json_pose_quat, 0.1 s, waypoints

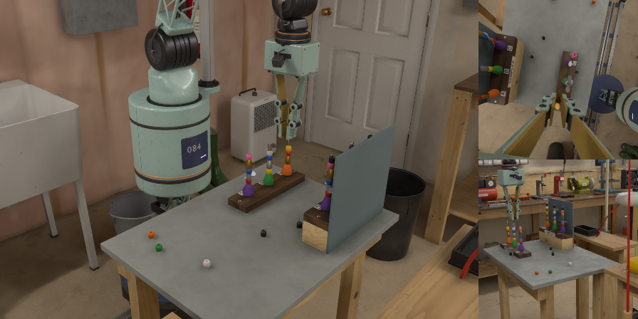R 584 -57 187, 1 -2 -100, -100 -4 -1, 12. Camera 1332 -1043 682, -62 66 -43, 73 69 1
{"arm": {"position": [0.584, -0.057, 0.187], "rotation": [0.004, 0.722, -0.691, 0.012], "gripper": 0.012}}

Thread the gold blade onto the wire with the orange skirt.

{"arm": {"position": [0.562, -0.018, 0.188], "rotation": [-0.001, 0.712, -0.702, -0.002], "gripper": 0.009}}
